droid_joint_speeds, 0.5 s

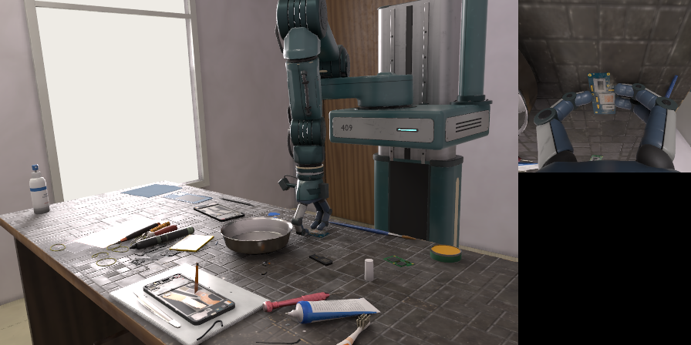R joints 66 -92 59 133 -1 -13 -157, 300 -37 2, 0 0 -100, -100 -6 0, 26, tips 0 -22 109, 10 18 109, -10 18 109. Torso joints 729. Camera 992 561 325, -66 -73 -19, -73 68 -5

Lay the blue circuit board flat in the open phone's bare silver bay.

[-0.07, 0.12, -0.46, 0.16, 0.10, 0.29, 0.24, 0.89, 0.000, 0.000, 0.000, 0.000, 0.000, 0.000, 0.000, 0.000, 0.000, 0.000]
